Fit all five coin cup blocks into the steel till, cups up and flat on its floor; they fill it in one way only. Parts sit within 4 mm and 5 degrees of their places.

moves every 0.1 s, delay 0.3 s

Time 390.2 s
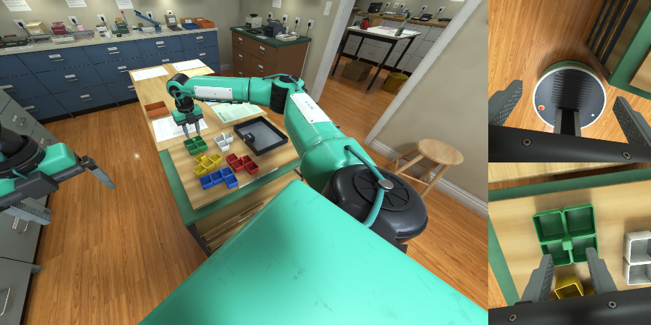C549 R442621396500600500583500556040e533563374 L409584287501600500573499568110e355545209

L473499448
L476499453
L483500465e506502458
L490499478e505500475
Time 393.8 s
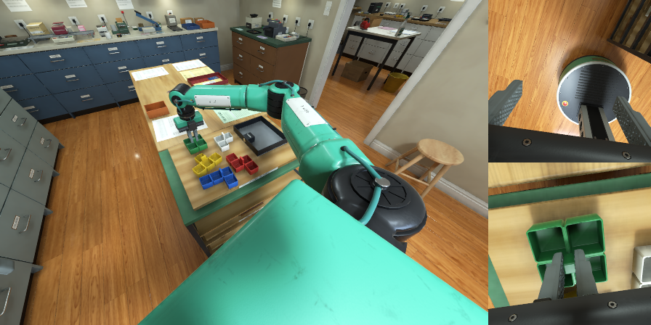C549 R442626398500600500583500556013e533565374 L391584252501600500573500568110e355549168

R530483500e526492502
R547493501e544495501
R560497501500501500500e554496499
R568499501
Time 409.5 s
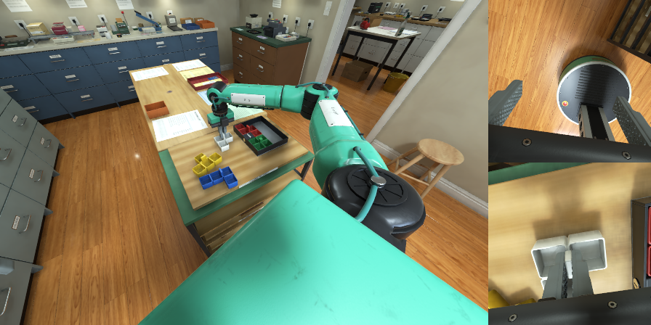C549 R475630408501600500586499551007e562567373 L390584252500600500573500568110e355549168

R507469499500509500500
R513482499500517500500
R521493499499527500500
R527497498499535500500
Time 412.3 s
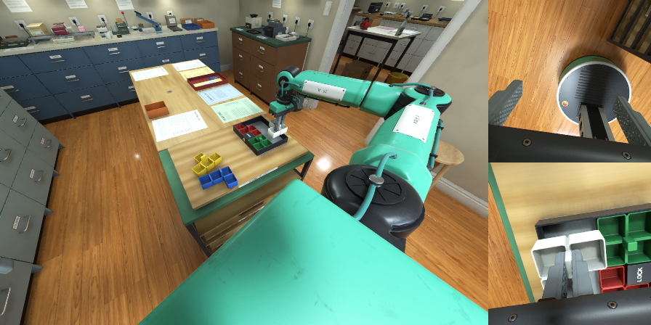C549 R541618406500600500416500446007e613559347 L390583252500600500573500568110e354549169

hold
hold
R500499497
R501500496
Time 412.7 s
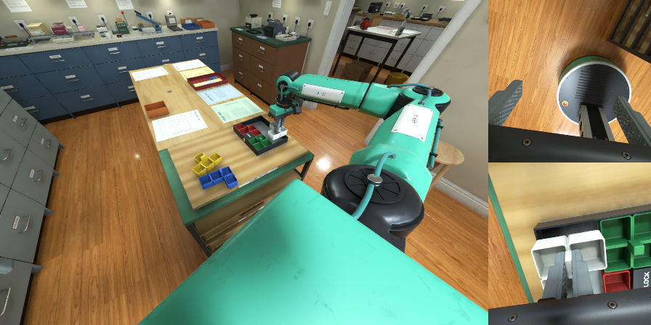C549 R542621406501600500416500446007e613559347 L390583252500600500573500568110e354549169

R502501494
R502501494500501500500
R502502495
R501503497
R500504498
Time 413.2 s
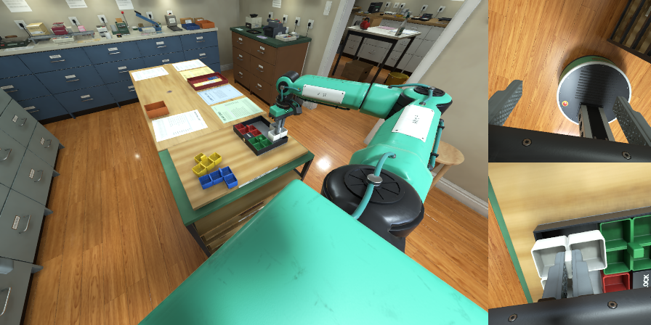C549 R542621404501600500416500446007e614559346 L390583252500600500573500568110e354549169

R500505499
R500505499
R500504499
R500504499
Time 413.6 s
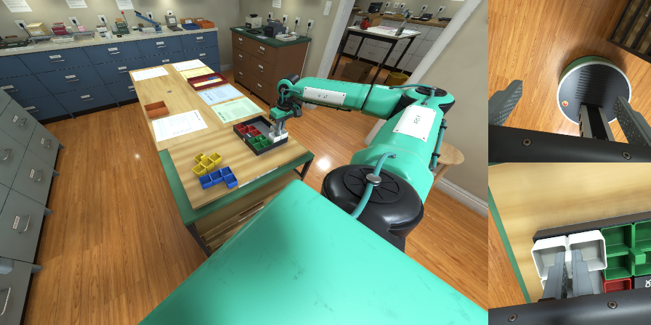C549 R542623404501600500415500447007e614559346 L390583252500600500573500568110e354549169

R500505499
R500505499
R500504499
R500504499
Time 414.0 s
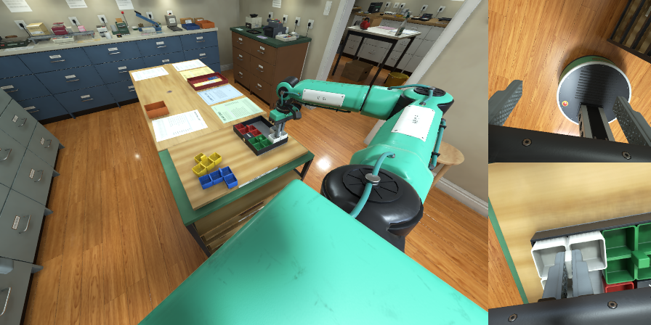C549 R542626404501600500415500447007e614559346 L390583252500600500573500568110e354549169

R500505499
R500505499
R501504499
R501503498
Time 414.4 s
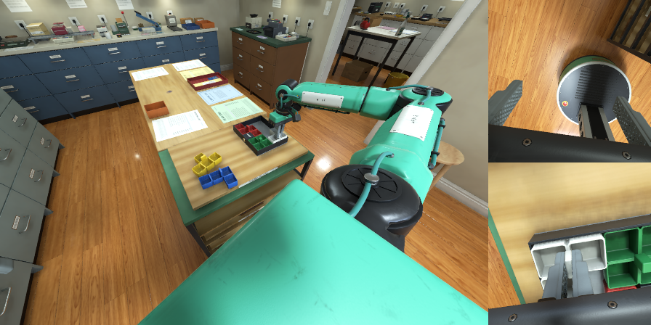C549 R542628404501600500415500447007e614559346 L390583252500600500573500568110e354549169

R500502498
hold
R500500499
hold
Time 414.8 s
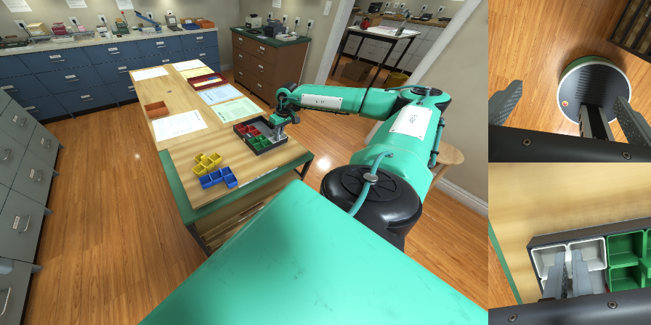C549 R542630404501600500415501447007e614559346 L390583252500600500573500568110e354549169

R500499499500500500500
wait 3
R500499499500500500513
hold
hold
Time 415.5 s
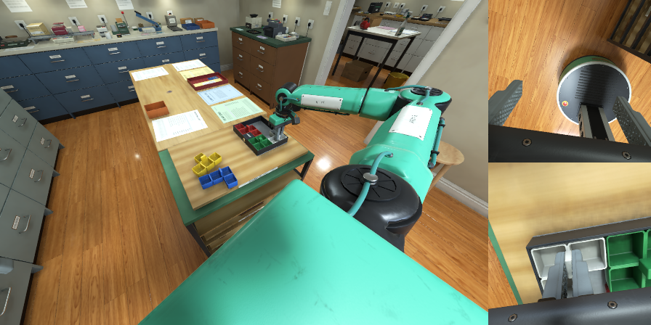C549 R542630404501600500415501447007e614559346 L390583252500600500573500568110e354549169

hold
R500497499500500500506
R500488499
R499477498500500501514
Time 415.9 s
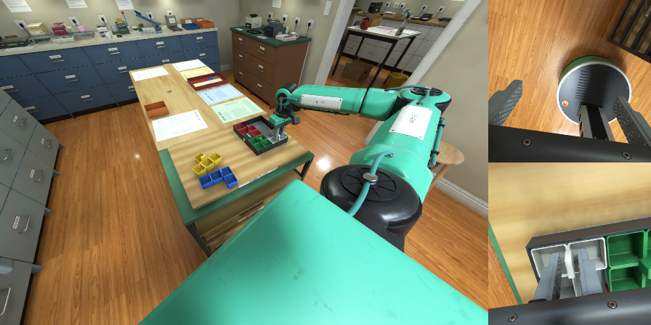C549 R542630404501600500415501447020e614559346 L390583252500600500573500568110e354549169

R496472494
R489472489500500500500
R477482479
R465493470
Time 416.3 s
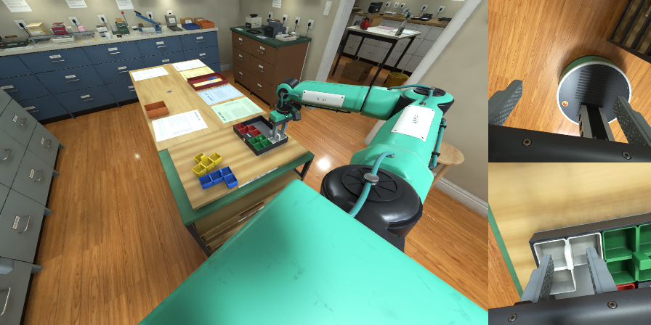C549 R542623403500600500415500447040e615558345 L390583252500600500573500568110e354549169

R457499462499501500500
R452499458499502500500
R451499455
R451500455500501500500
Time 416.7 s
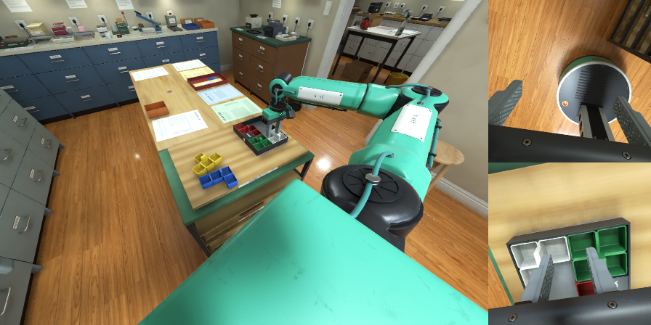C549 R529619392500600500415500447040e611559349 L390583252500600500573500568110e354549169

R451500455500502500500e466508525
R450499456e458506527
R451499456499501500500
R451501456499501500500
